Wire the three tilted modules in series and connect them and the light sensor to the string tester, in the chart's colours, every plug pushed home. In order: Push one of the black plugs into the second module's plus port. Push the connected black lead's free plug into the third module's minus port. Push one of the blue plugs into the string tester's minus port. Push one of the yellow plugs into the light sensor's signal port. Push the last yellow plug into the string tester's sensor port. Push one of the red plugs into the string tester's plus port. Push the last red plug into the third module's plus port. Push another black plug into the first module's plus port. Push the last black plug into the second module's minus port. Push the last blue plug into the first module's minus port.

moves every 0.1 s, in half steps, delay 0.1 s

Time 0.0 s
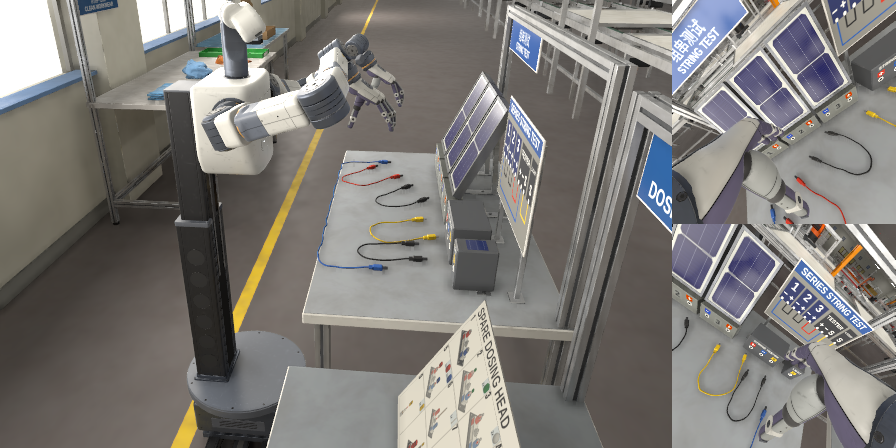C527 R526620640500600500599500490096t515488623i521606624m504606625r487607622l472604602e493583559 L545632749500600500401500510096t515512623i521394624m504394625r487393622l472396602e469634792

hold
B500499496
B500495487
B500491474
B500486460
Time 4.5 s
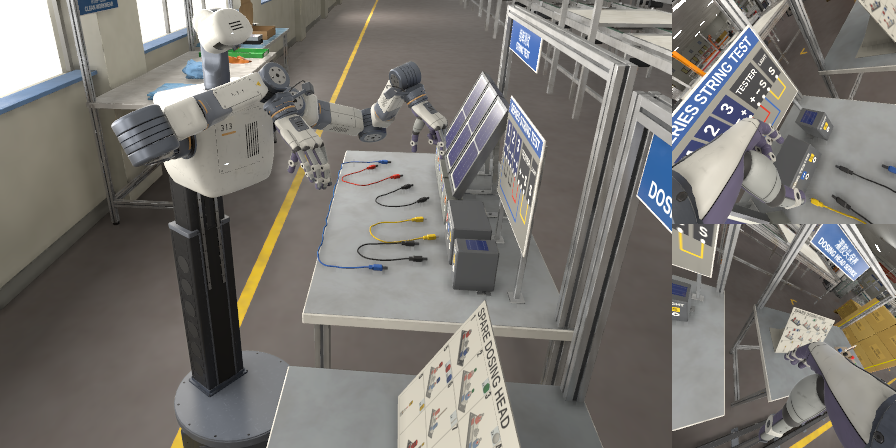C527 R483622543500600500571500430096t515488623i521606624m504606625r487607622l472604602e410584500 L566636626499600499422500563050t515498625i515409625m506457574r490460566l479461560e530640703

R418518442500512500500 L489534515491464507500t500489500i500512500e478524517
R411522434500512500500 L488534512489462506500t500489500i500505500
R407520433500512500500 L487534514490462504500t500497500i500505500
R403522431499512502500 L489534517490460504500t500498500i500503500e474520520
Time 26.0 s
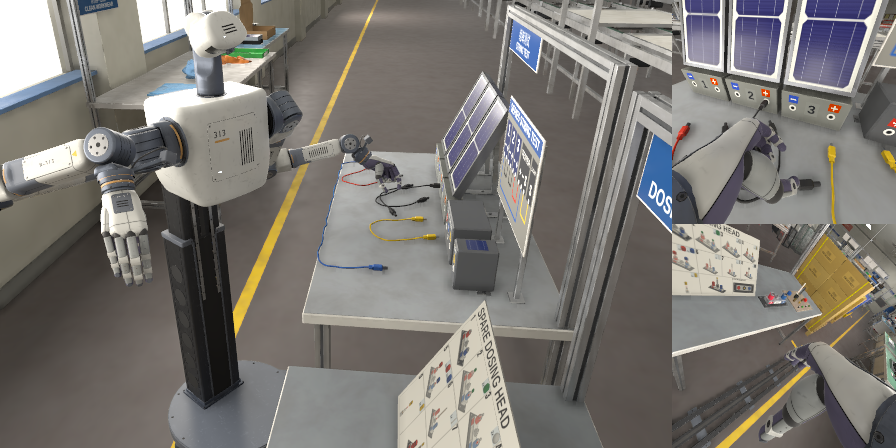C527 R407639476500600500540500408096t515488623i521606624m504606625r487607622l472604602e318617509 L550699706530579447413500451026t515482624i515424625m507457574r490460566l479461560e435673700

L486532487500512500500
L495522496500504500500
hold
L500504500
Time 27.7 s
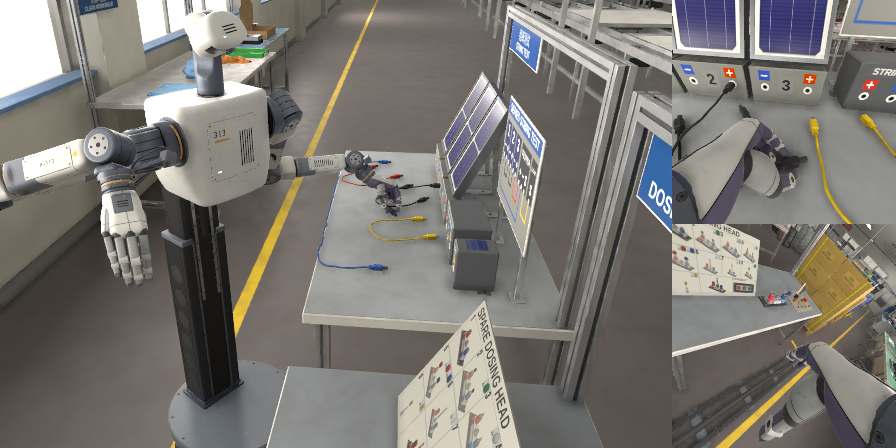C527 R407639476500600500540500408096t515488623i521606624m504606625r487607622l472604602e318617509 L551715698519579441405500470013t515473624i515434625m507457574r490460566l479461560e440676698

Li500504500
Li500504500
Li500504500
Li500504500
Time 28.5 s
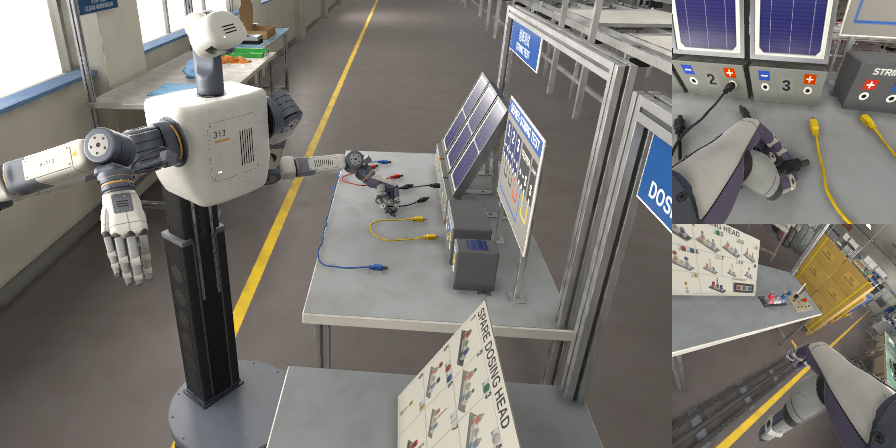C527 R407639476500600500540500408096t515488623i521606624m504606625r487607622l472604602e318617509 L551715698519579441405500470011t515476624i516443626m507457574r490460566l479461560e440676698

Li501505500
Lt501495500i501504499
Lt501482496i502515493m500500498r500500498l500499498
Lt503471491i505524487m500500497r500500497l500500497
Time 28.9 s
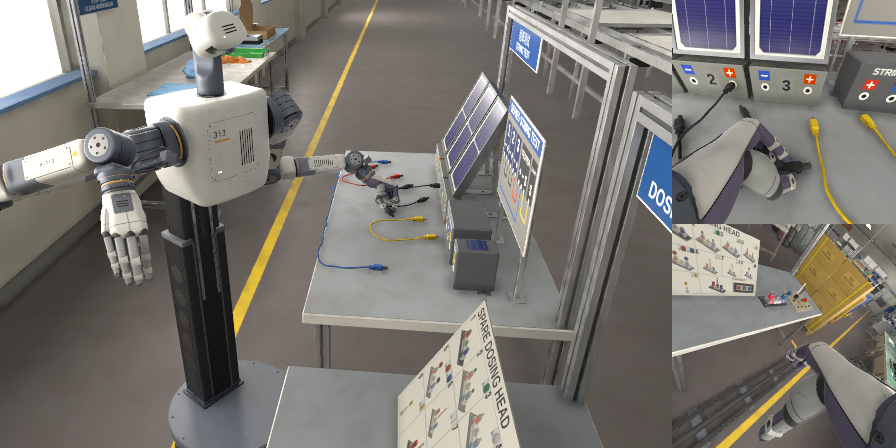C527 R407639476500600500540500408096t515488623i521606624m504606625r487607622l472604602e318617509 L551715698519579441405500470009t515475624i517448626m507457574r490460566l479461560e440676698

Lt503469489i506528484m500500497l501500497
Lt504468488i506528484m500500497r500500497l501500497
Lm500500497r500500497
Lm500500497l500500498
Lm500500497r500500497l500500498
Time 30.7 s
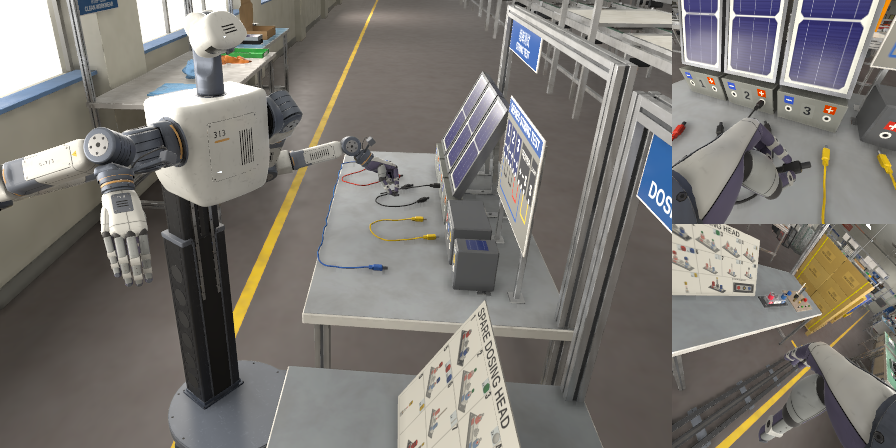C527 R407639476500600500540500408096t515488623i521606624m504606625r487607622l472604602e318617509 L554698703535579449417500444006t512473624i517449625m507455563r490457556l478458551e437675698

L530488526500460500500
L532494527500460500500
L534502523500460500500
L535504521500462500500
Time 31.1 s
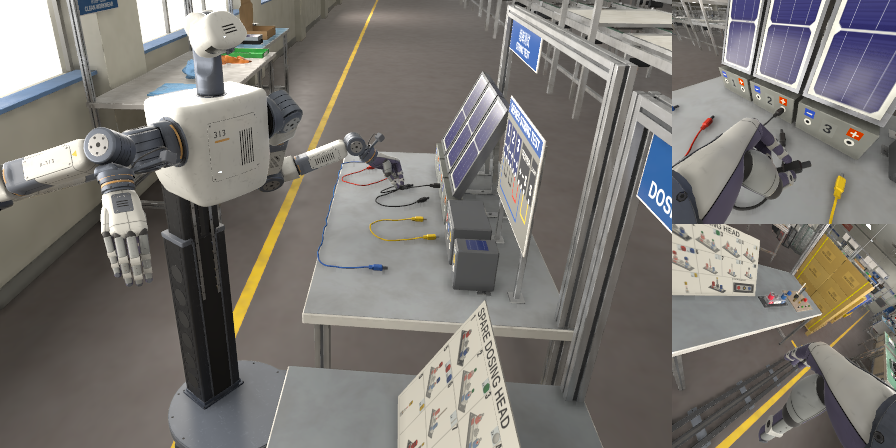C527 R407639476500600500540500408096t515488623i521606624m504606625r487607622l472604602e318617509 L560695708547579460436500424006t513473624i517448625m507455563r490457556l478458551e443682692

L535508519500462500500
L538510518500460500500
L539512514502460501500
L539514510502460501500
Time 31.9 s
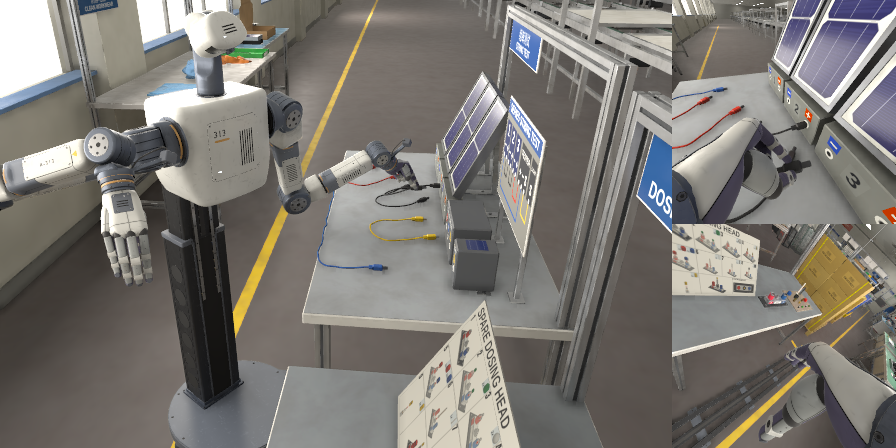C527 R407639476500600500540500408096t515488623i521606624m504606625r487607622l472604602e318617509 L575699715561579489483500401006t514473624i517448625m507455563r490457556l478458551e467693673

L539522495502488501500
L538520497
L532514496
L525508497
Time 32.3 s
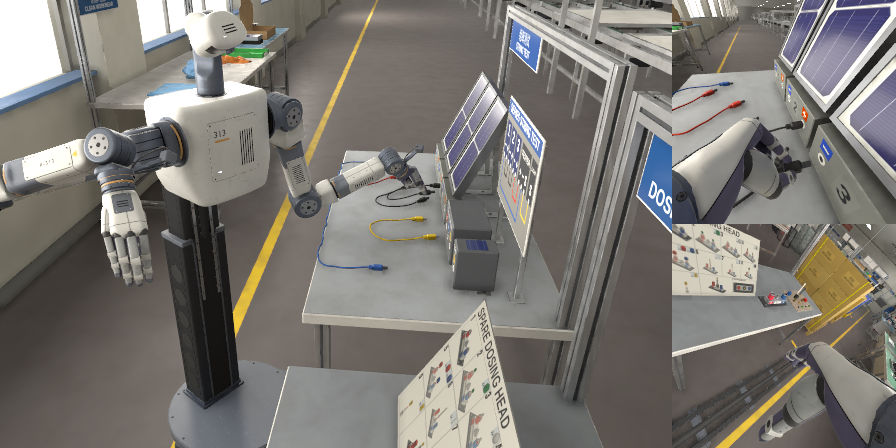C527 R407639476500600500540500408096t515488623i521606624m504606625r487607622l472604602e318617509 L583703714561579496494500400006t514473624i517448625m507455563r490457556l478458551e475693669

L514504497t508469488i506527485
hold
hold
L499500502
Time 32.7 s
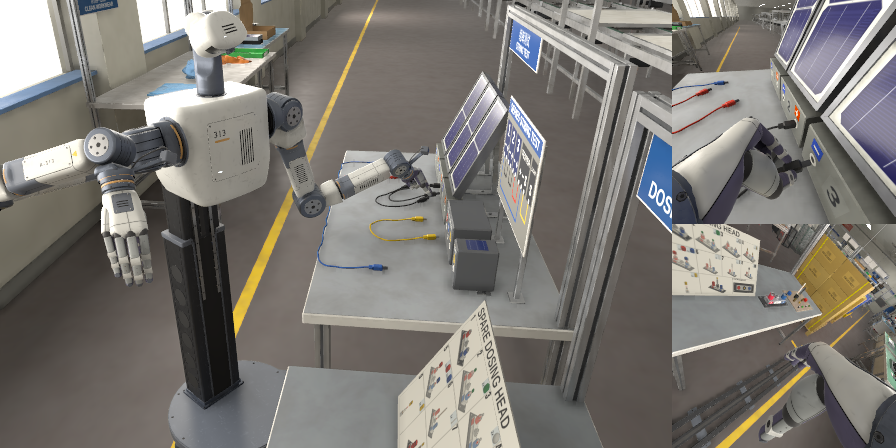C527 R407639476500600500540500408096t515488623i521606624m504606625r487607622l472604602e318617509 L586705713561579496494500400007t515473624i517448625m507455563r490457556l478458551e478693668

hold
hold
L507500505500514500500
L511502511500524500500
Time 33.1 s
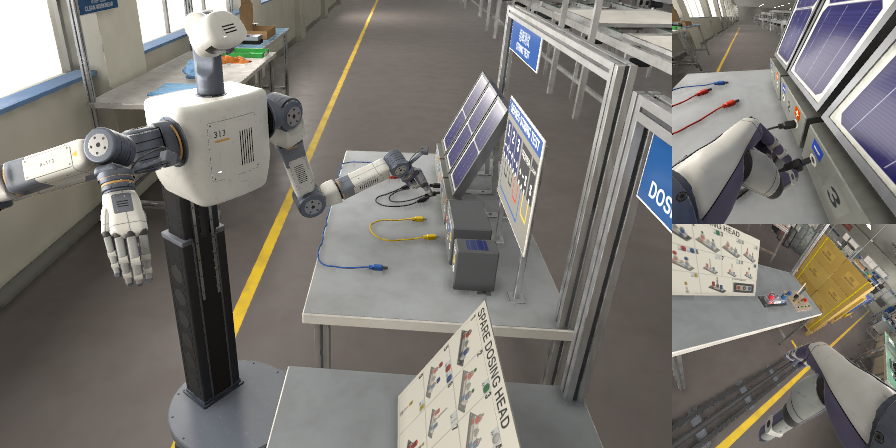C527 R407639476500600500540500408096t515488623i521606624m504606625r487607622l472604602e318617509 L586705714561579496494500400007t517473624i517448625m507455563r490457556l478458551e478693668

L511504511500520500500
L508508508
L507508503t503469488
L508508501
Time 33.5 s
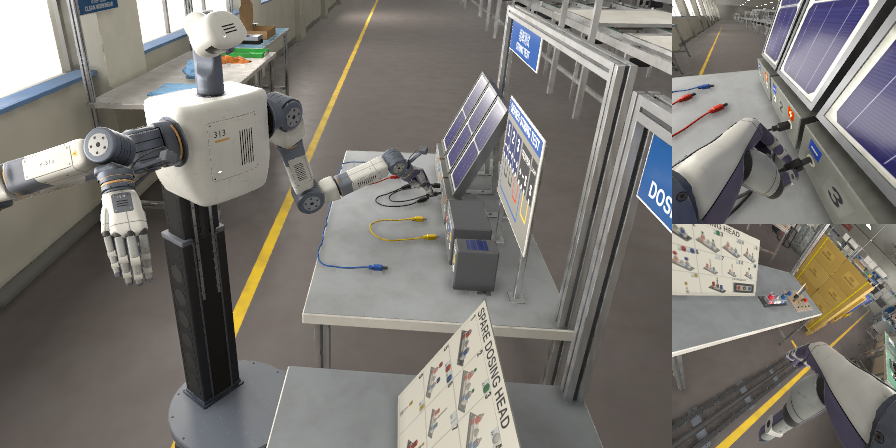C527 R407638476500600500540500408096t515488623i521606624m504606625r487607622l472604602e318617509 L588705715560579489482500402007t517473624i517448625m507455563r490457556l478458551e477691673

L507502499
L507498499
L505494498
hold
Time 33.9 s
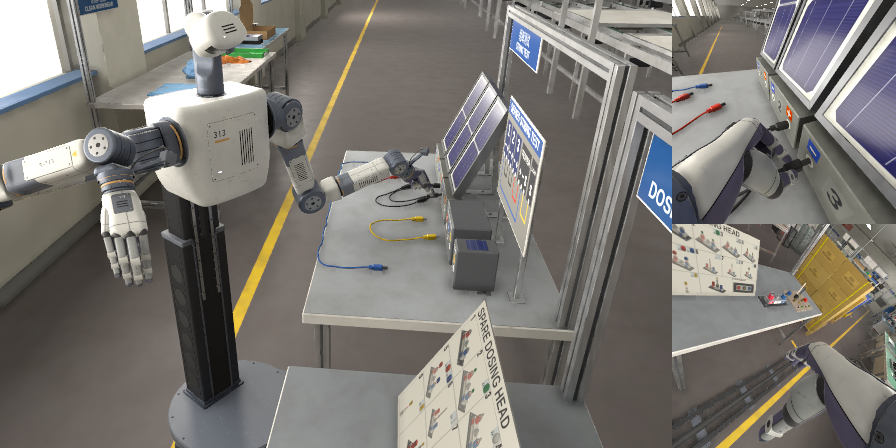C527 R407639476500600500540500408096t515488623i521606624m504606625r487607622l472604602e318617509 L589706715560579489482500402007t516473624i517448625m507455563r490457556l478458551e478691673

hold
hold
L507500499
L510500498
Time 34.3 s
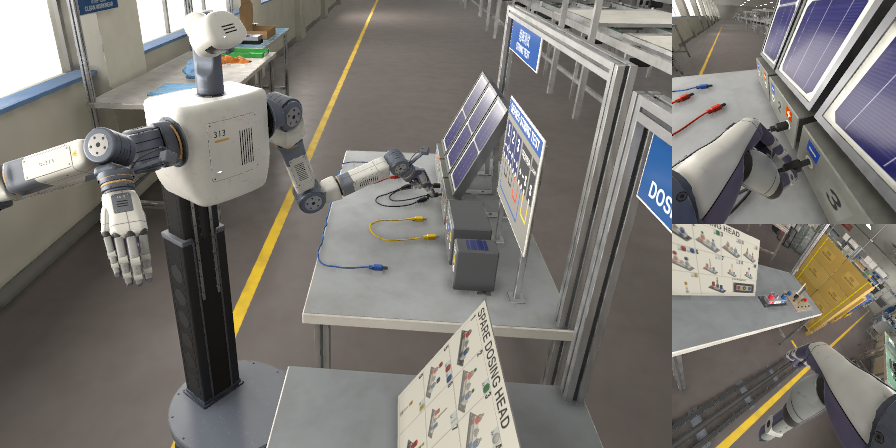C527 R407639476500600500540500408096t515488623i521606624m504606625r487607622l472604602e318617509 L589706715560579489482500402007t515473624i517448625m507455563r490457556l478458551e478691673

hold
hold
hold
L499498497
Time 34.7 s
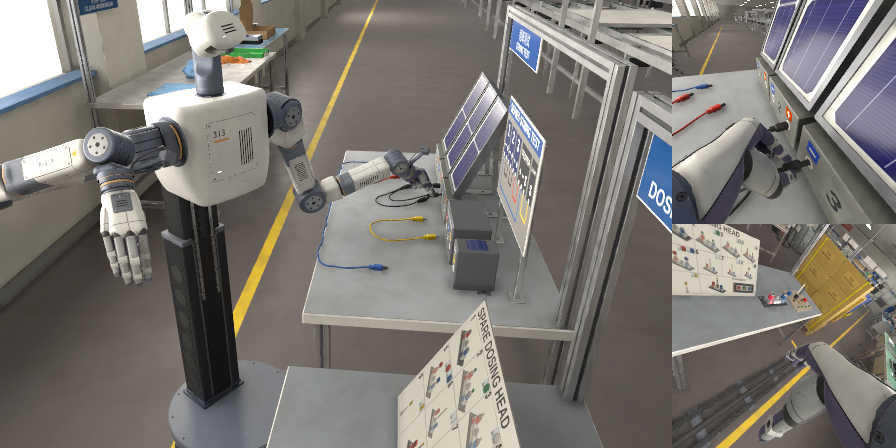C527 R407638476500600500540500408096t515488623i521606624m504606625r487607622l472604602e318617509 L589706715560579490483500402006t514472624i517448625m507455563r490457556l478458551e479691673

L488498497
L481504499
L478508500
L484506502
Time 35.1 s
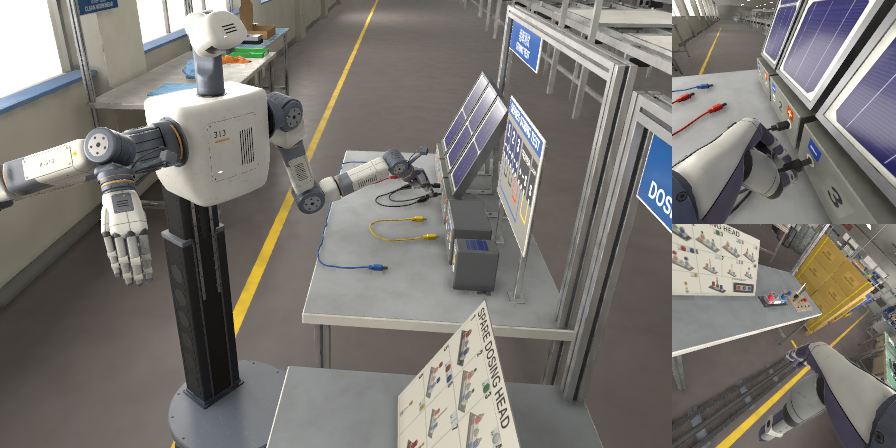C527 R407639476500600500540500408096t515488623i521606624m504606625r487607622l472604602e318617509 L588706715560579489482500402007t516473624i517448625m507455563r490457556l478458551e477692673

hold
hold
hold
hold
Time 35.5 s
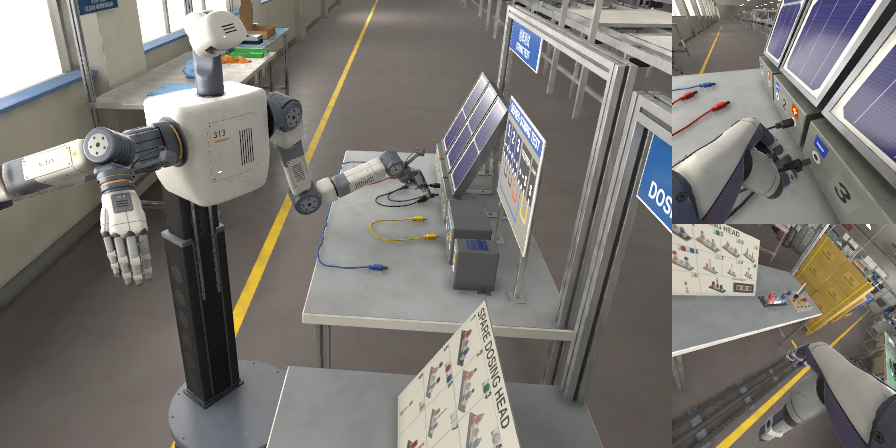C527 R407639476500600500540500408096t515488623i521606624m504606625r487607622l472604602e318617509 L586707715561579489482500402007t516473624i517448625m507455563r490457556l478458551e475692673

L509498495500488500500e516500487
L516498492500476500500
L518502493500478500500
L512508497
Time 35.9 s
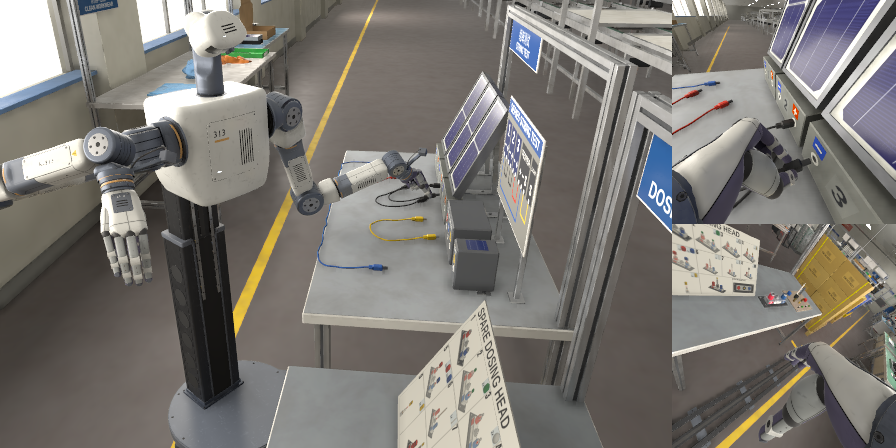C527 R407638476500600500540500408096t515488623i521606624m504606625r487607622l472604602e318616509 L587706715561579494489500401007t516473624i517448625m507455563r490457556l478458551e478692670

L508510501
L507506505
L506494500
L507486499
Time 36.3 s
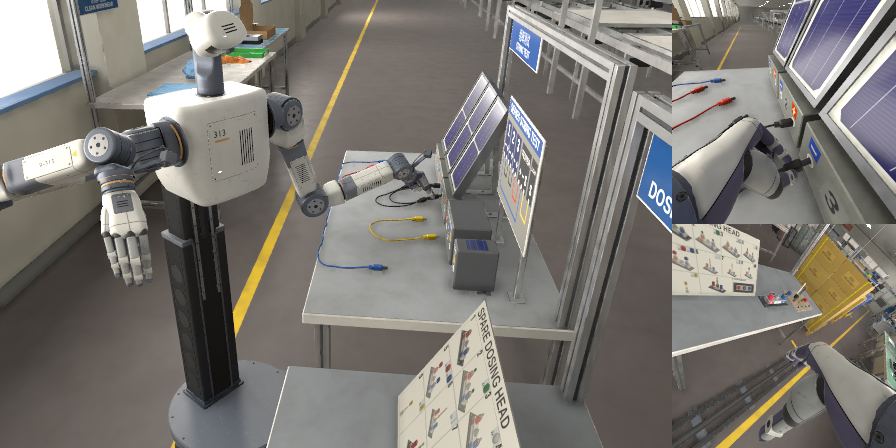C527 R407639476500600500540500408096t515488623i521606624m504606625r487607622l472604602e318616509 L589708715561579497494500400007t515473624i517448625m507455563r490457556l478458551e480692668

L508486497
hold
hold
hold
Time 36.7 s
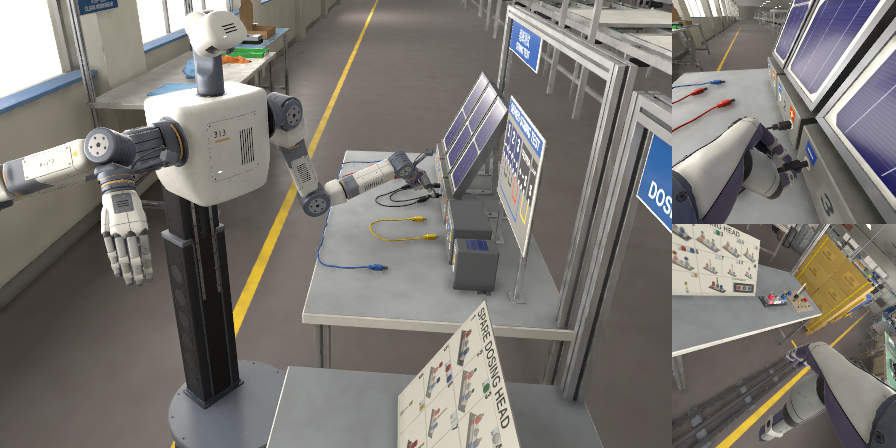C527 R407639476500600500540500408096t515488623i521606624m504606625r487607622l472604602e318616509 L590706714561579497494500400006t515472624i517448625m507455563r490457556l478458551e482692668

L507498494t505468487i506529484
L513498490
L518500488
L519502486
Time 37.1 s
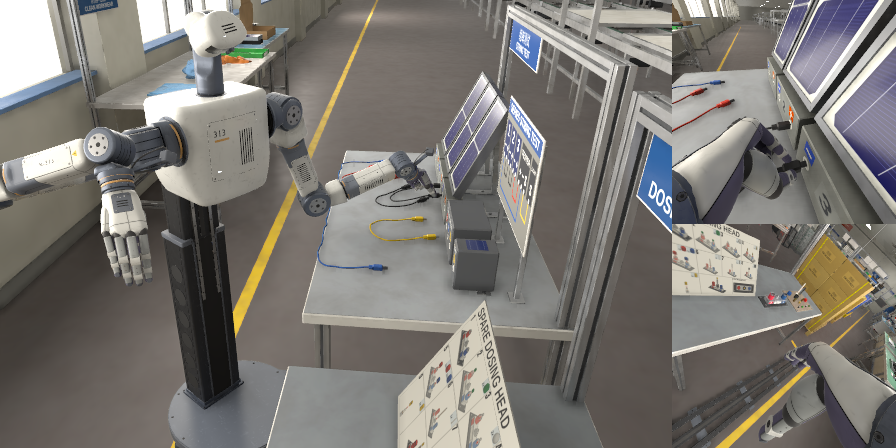C527 R407639476500600500540500408096t515488623i521606624m504606625r487607622l472604602e318616509 L591706714561579497494500400006t515472624i516448625m507455563r490457556l478458551e482692668

L522502483
L525504482
L527504481
L526506480t507472489
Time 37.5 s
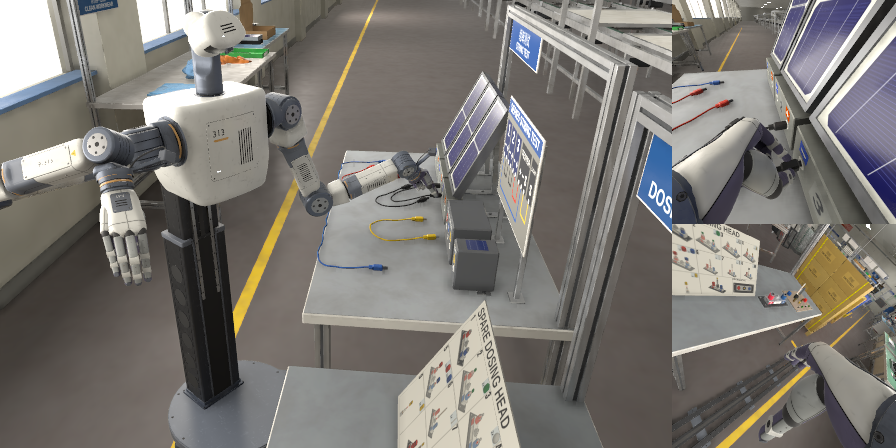C527 R407638476500600500540500408096t515488623i521606624m504606625r487607622l472604602e319616509 L592705713561579497495501400005t513470623i516445626m507455563r490457556l478458551e485691667

L520508483
L520508483t506473489i507535481
hold
hold
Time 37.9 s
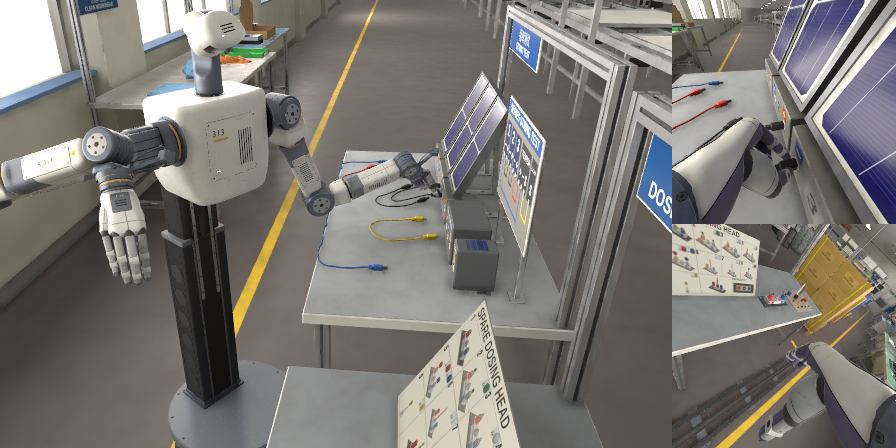C527 R406638476501600500540500408096t515488623i521606624m504606625r487607622l472604602e318616509 L594705712561579498495501400004t511467622i516443627m507455563r490457556l478458551e486691666

hold
hold
L508506492
L500504500
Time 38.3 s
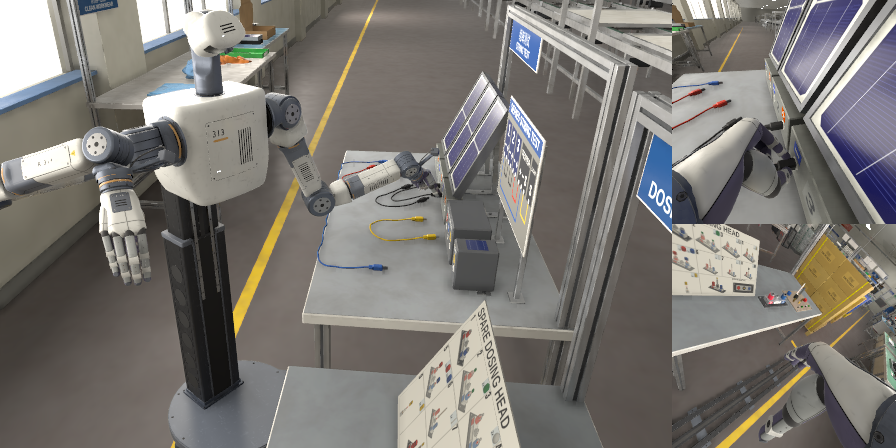C527 R406638476500600500540500408096t515488623i521606624m504606625r487607622l472604602e318616509 L594705712561579498495501400003t510466622i516442627m507455563r490457556l478458551e486691666

L497502503e487500514
L496500505e490500513
L496500505
hold
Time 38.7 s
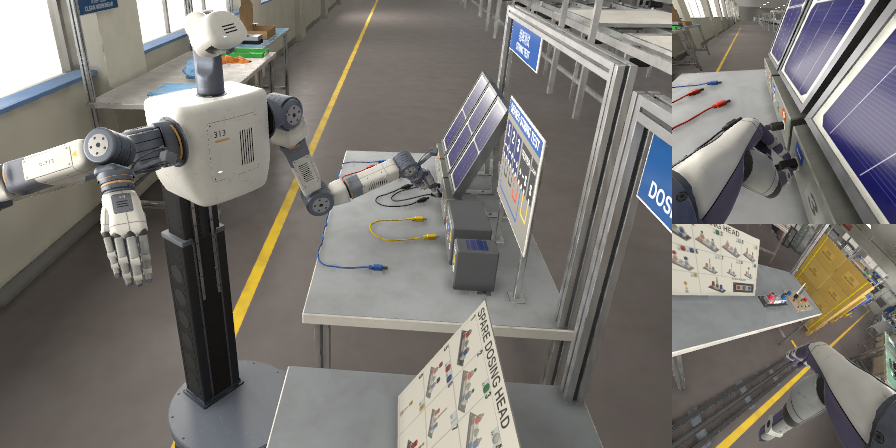C527 R407639476500600500539500408096t515488623i521606624m504606625r487607622l472604602e318616509 L593705713561579497494500400004t511468623i516444627m507455563r490457556l478458551e485691668

hold
Li507534482
hold
Lt503485496i503518493
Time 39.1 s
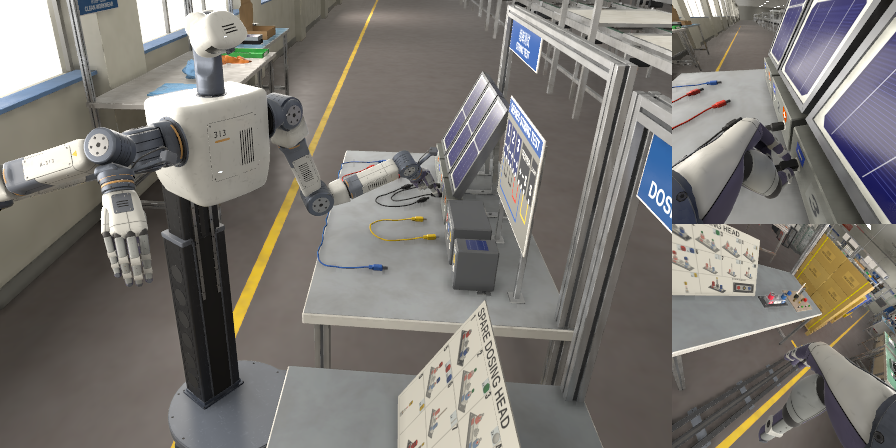C527 R407639476500600500539500408096t515488623i521606624m504606625r487607622l472604602e318617509 L593705713561579496494500400004t512468623i516444626m507455563r490457556l478458551e485691668

L495498502t500499500i501500500
L493498501t500502500i500497500
L493498501t500503500i499495500
L491494501t501509500i498485499m500501503r500501502l500501501
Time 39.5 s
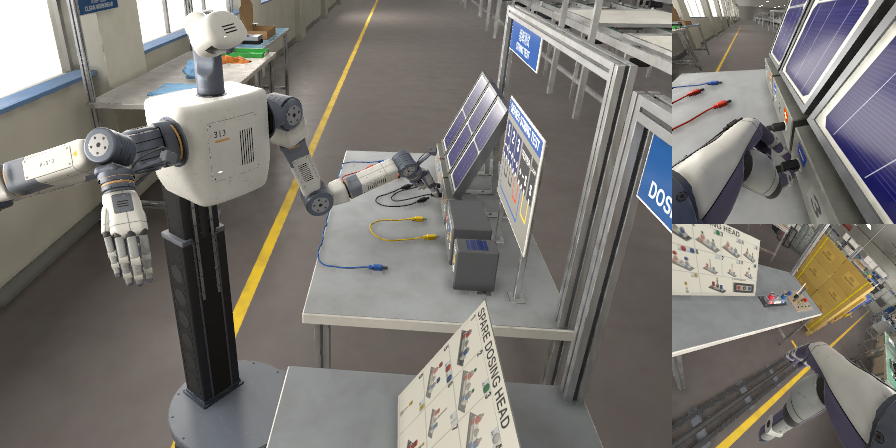C527 R407639476500600500540500408096t515488623i521606624m504606625r487607622l472604602e318617509 L593705713561579497494500400008t512471623i517443627m507455563r490457556l478458551e484691668

L489484500t502518500i498480499m500502506r500504504l501503503
L481472494t503514501i499485499m500501504r500501505l500501504
L469462487t502504501i499493500m500501507r500501503l501501503
L450460475t501496501m500500506r500500506l501501506
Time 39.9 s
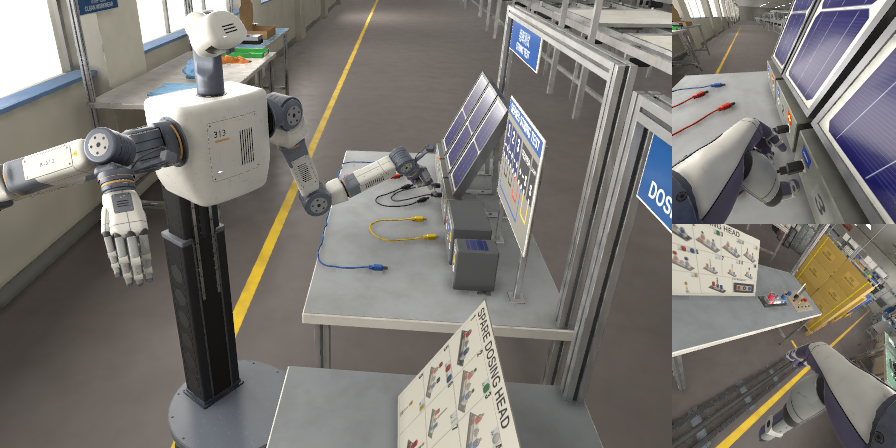C527 R407639476500600500540500408096t515488623i521606624m504606625r487607622l472604602e318616509 L590701713561579497494500400032t514487624i515424625m507456567r490459560l478460554e483691668

L431462458500502500500t501495500i500501500
L419472440m499500503r500501505e431520473
L413482429500502500500e421520467
L409492423500502500500e414516457
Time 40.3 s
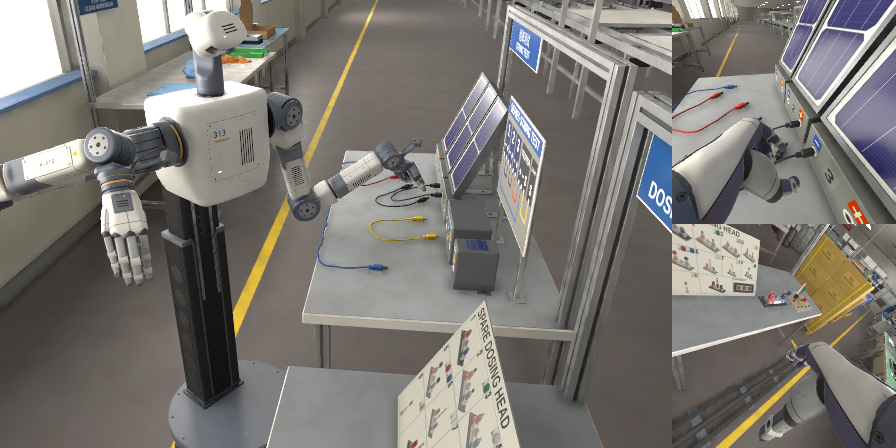C527 R407639476500600500540500408096t515488623i521606624m504606625r487607622l472604602e318616509 L576695704561579496493500400026t515482624i515425626m506457574r490460566l479461559e474694665

L409498418e404510470
L411502419500504500500e396496506
L411502419e392484539
L411502419e395472553
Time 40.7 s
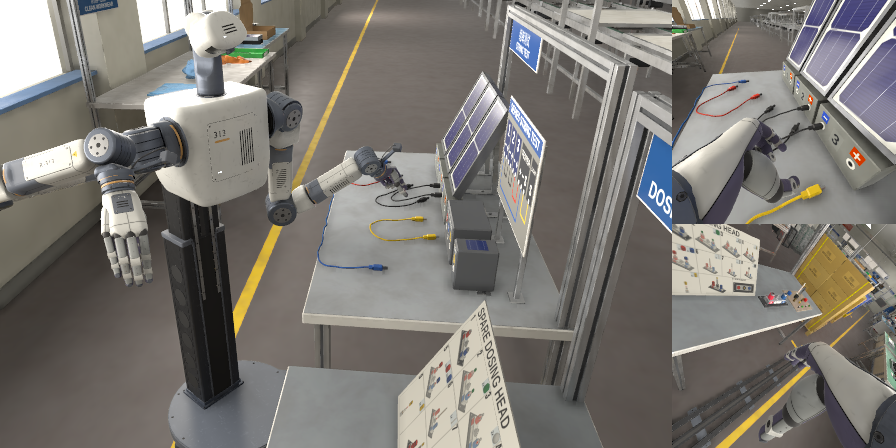C527 R407639476500600500540500408096t515488623i521606624m504606625r487607622l472604602e318617509 L558694689562579496492501400026t515481624i515425626m506457574r490460566l479461559e455696660

L409502418497502501500e403464559
L428504418497504501500e435466557
L458504419e479480550
L484502424500504500500e518492540
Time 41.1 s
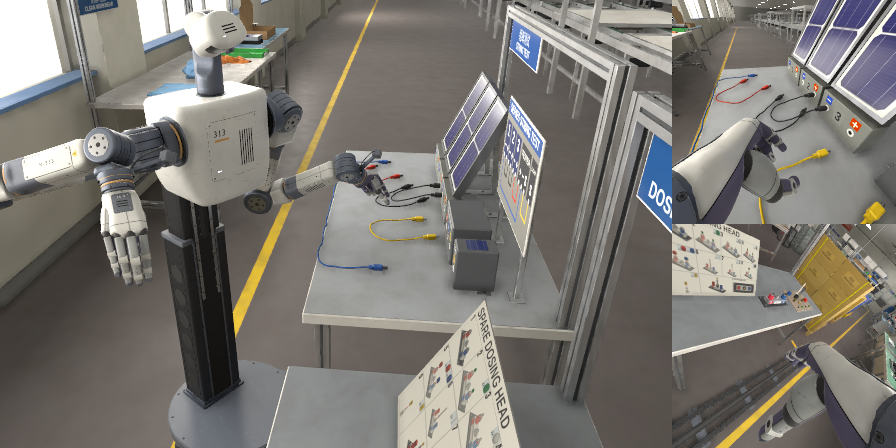C527 R407639476500600500540500408096t515488623i521606624m504606625r487607622l472604602e318616509 L542694673561579494490500400026t515481624i515425626m506457574r490460566l479461559e437690671

L499502436e534498532
L499502450e533498525
L500502465e525498517
L498502480497502501500e517498511
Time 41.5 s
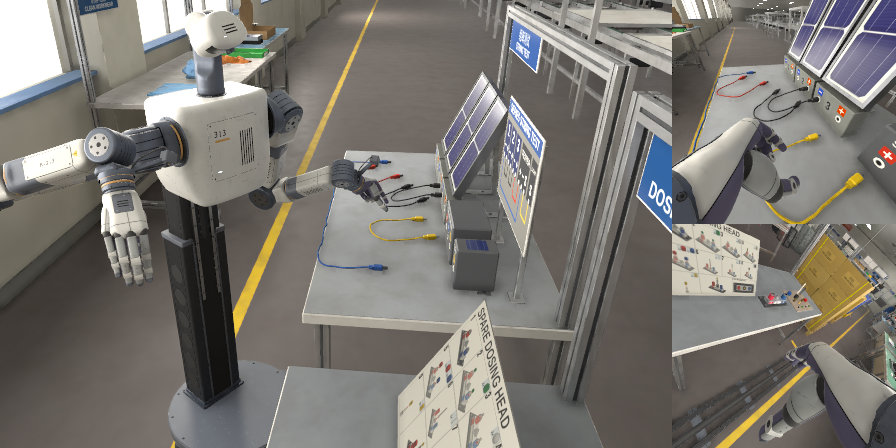C527 R407638476500600500540500408096t515488623i521606624m504606625r487607622l472604602e318617509 L541694661562579494489501401026t515481624i515425626m506457574r490460566l479461559e442689677

L499500491
L499500497
hold
hold
B502498500
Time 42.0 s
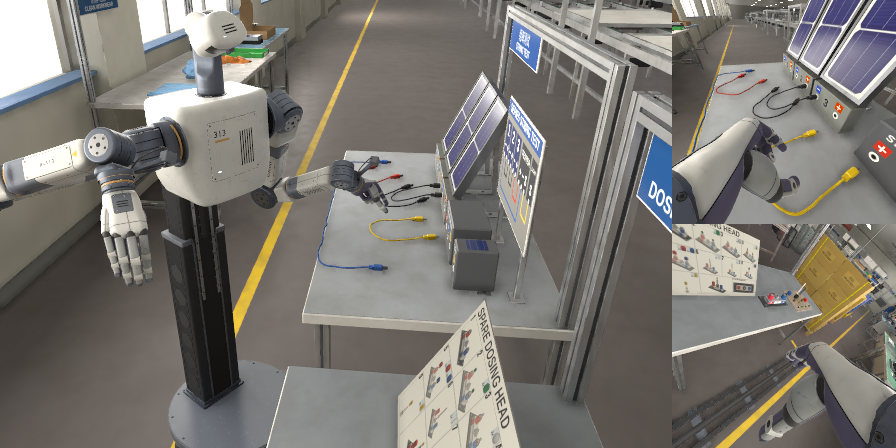C527 R407639476500600500540500408096t515488623i521606624m504606625r487607622l472604602e318617509 L541694660561579493489500401026t515481624i515425626m506457574r490460566l479461559e444689678

B507490500
B514480500
B522470501
B528461501
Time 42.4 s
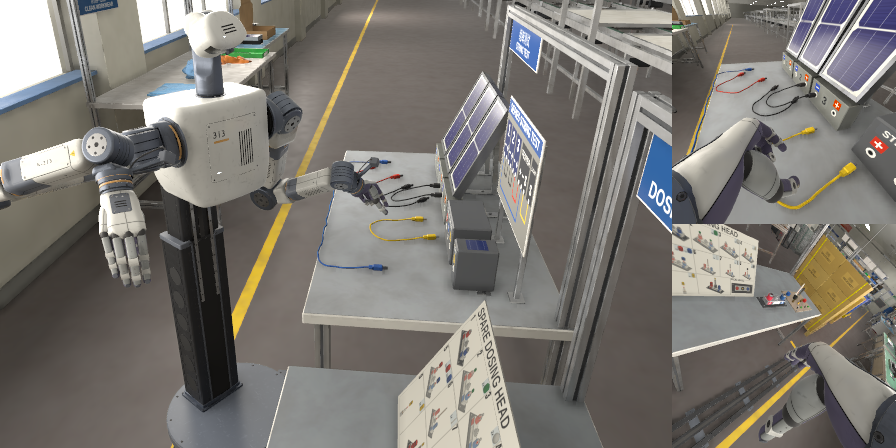C527 R407638473500600500540500408096t515488623i521606624m504606625r487607622l472604602e318617504 L540695656561579492488499401026t515481624i515425626m506457574r490460566l479461559e443689674

B532454501
B536449501
B538447501
B537448501
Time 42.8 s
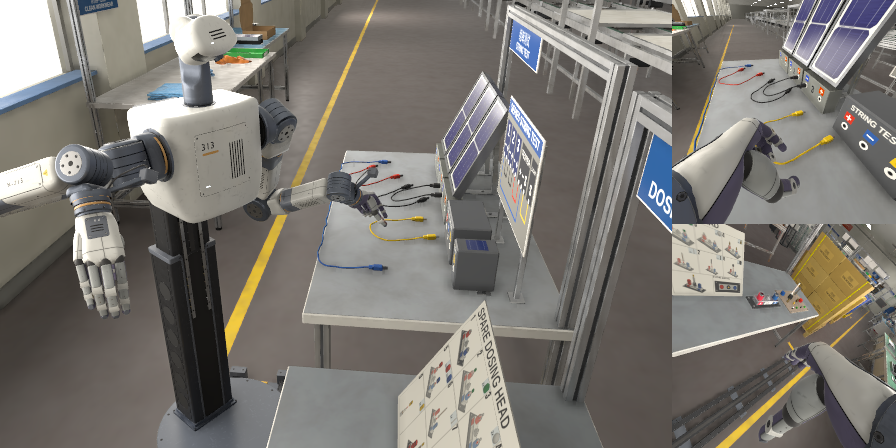C527 R405638449500600500540500408096t515488623i521606624m504606625r487607622l472604602e316617481 L538694632561579493489500401026t515481624i515425626m506457574r490460566l479461559e440689651

B535451501
B531457500
B525464500
L500502506500500500500 B519472501
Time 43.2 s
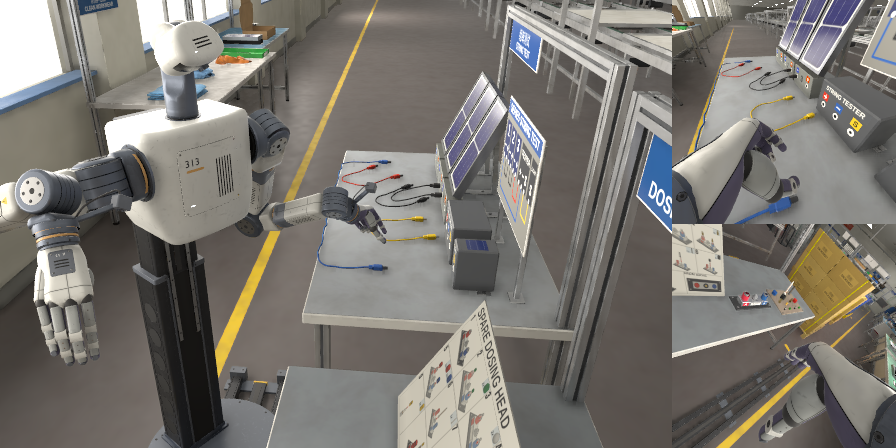C527 R402639421500600501540500408096t515488623i521606624m504606625r487607622l472604602e313617455 L535694606561579493489500401026t515481624i515425626m506457574r490460566l479461559e438689625

L500500506 B512483501
B505493500
hold
hold
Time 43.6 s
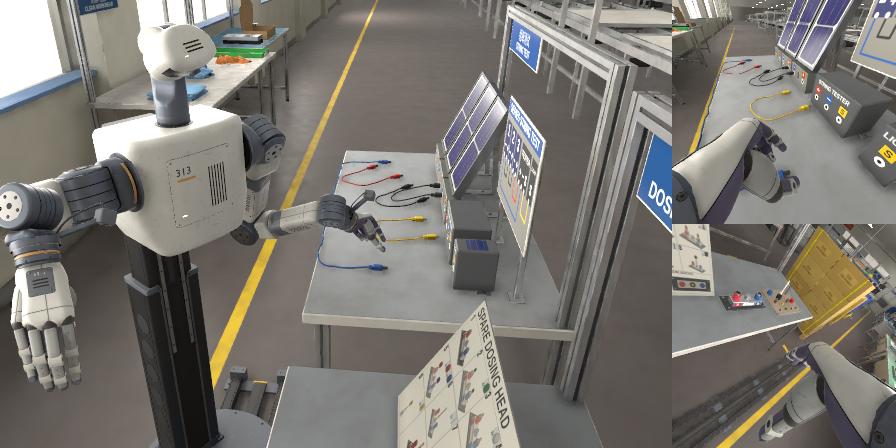C527 R401639411500600501540501408096t515488623i521606624m504606625r487607622l472604602e312617445 L533694596561579494489500401026t515481624i515425626m506457574r490460566l479461559e436689615

hold
hold
hold
hold
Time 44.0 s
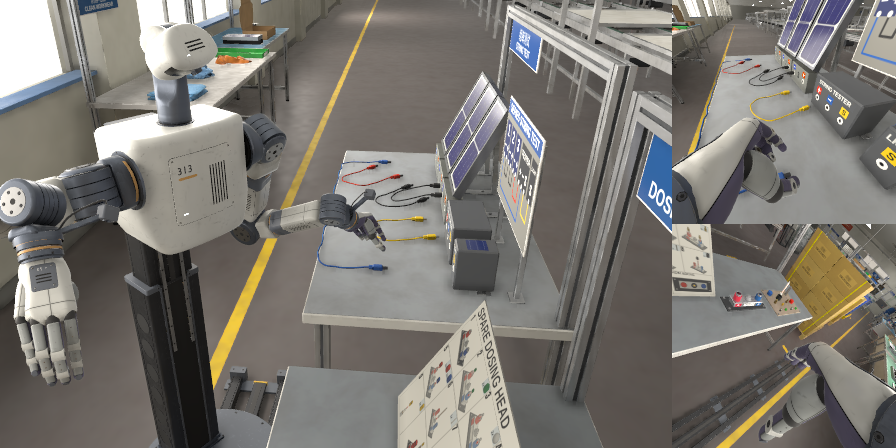C527 R401638413500600500540500408096t515488623i521606624m504606625r487607622l472604602e312617445 L534694597561579493489500401026t515481624i515425626m506457574r490460566l479461559e436689615

hold
hold
L493506501e493494510
L484514502e485486524
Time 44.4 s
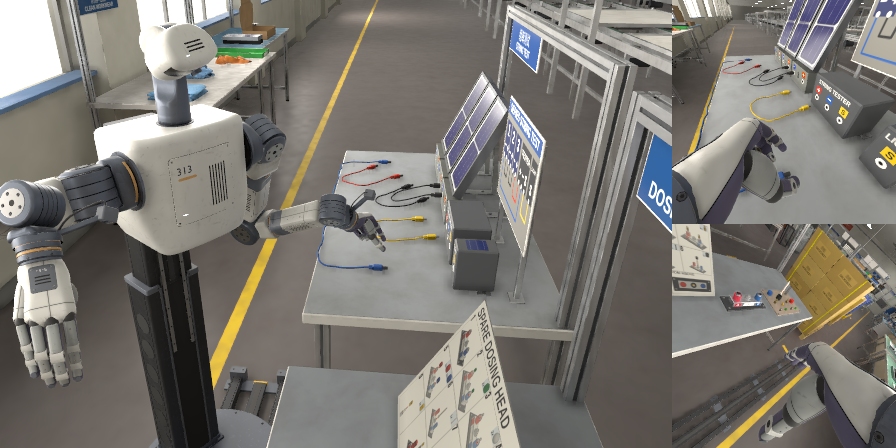C527 R401638413500600500540500408096t515488623i521606624m504606625r487607622l472604602e312617445 L533694597561579493489500401026t515481624i515425626m506457574r490460566l479461559e436689615

L474526504e475474539
L466536508e468466550
L461540510e469460554
L462540508e476460553
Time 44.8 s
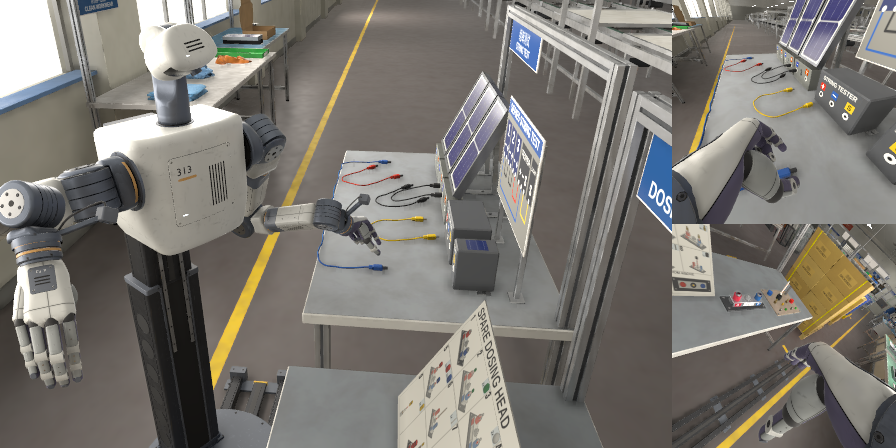C527 R401639412500600500540500408096t515488623i521606624m504606625r487607622l472604602e312616445 L529699598561579494489500401026t515481624i515425626m506457574r490460566l479461559e432685622

L470532505e484466543
L479522504e492476529
L488512502e497488516
L496504500
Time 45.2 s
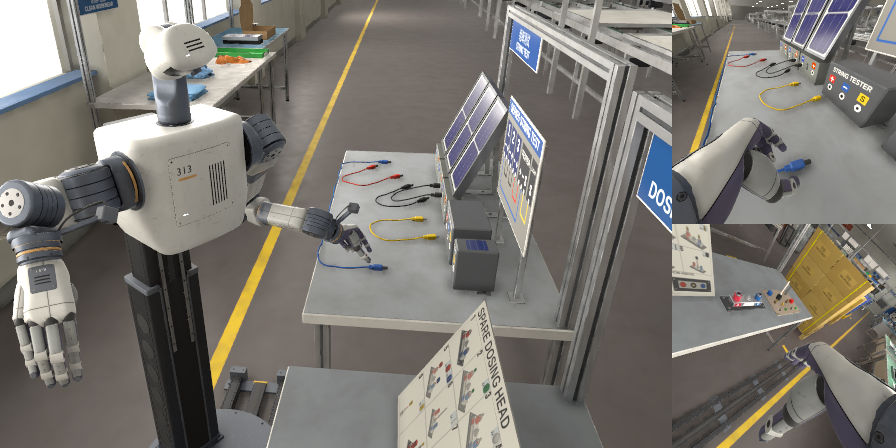C527 R401639412500600500540500408096t515488623i521606624m504606625r487607622l472604602e312616445 L523705599561579493489500401026t515481624i515425626m506457574r490460566l479461559e428678630

hold
hold
L511506505t500496500i500505500
L523514507
